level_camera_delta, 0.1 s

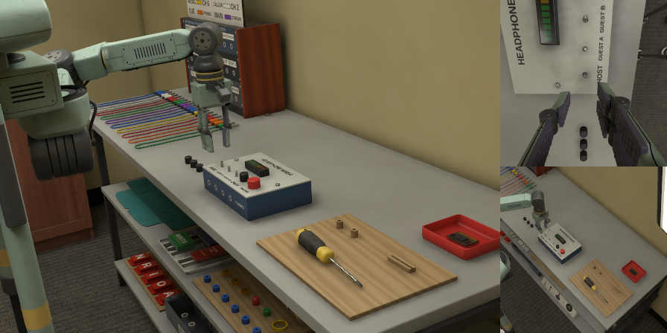R -118 459 1459, 0 100 -1, -89 0 -45, 36. Base. Camera 576, -3 34 94, 100 8 0

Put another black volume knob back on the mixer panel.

R477512549501500500500 B500500500
